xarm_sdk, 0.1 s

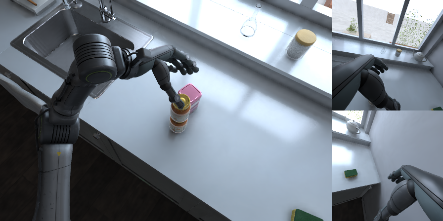R 728 30 393, 0 0 -100, 100 0 0, 114, tips 18 -13 147, 25 124 148, 5 125 149, -15 125 145, -33 123 122. L 527 663 410, 59 -41 -70, -50 -86 8, 102, tips 18 4 148, 25 -115 149, 5 -116 149, -15 -117 145, -33 -115 126. Camera 398 343 923, 11 45 -89, 98 -20 2
right.set_servo_cartesian([727.6, 30.3, 392.9, -179.8, 0.1, 90.0])
right.set_gripper_position(850)
right.move_thumb(17.7, -12.7, 147.0)
right.move_index(25.1, 124.1, 148.4)
right.move_middle(4.7, 124.6, 149.1)
right.move_ring(-14.9, 125.1, 144.7)
right.move_little(-33.4, 122.9, 122.4)
left.set_servo_cartesian([527.4, 662.5, 410.5, 173.6, -45.5, -25.7])
left.set_gripper_position(759)
left.move_thumb(17.8, 4.2, 147.9)
left.move_index(25.0, -115.5, 149.1)
left.move_middle(4.9, -115.7, 148.8)
left.move_ring(-14.8, -116.7, 144.7)
left.move_little(-32.7, -115.2, 126.4)

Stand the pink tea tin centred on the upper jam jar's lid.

right.set_servo_cartesian([727.2, 30.2, 393.2, -179.8, 0.1, 90.0])
left.set_servo_cartesian([536.8, 719.3, 374.3, 172.9, -41.4, -26.7])
left.set_gripper_position(760)
left.move_thumb(18.0, 5.0, 147.9)
left.move_index(24.9, -115.5, 149.1)
left.move_middle(4.9, -115.9, 148.8)
left.move_ring(-14.9, -116.9, 144.7)
left.move_little(-33.5, -116.6, 125.8)
